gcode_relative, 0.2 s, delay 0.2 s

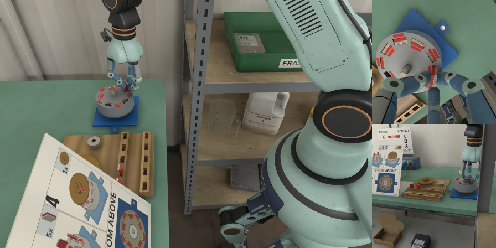R 441 -283 85, 6 6 -100, -97 -22 -7, 11, tips 0 -11 147, 8 6 147, -17 10 147. Base. Camera 336 367 584, -8 -69 -72, -100 8 4

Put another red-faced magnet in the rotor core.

G91 G1 X0.1 Y0.0 Z-2.6 A0.0 B0.0 C0.0 S0.0
